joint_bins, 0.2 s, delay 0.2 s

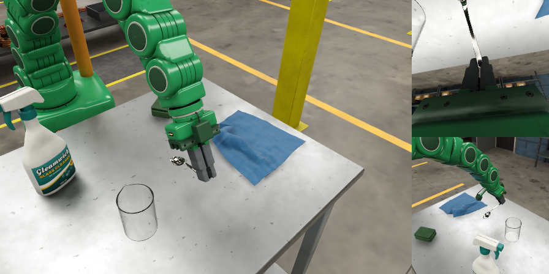R joints -14 10 -4 22 0 11 13, 758 199 128, 47 4 -88, -12 99 -2, 9. Camera 1151 -48 618, -65 40 -64, 53 85 1

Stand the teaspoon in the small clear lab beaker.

135 121 122 137 131 110 133 1
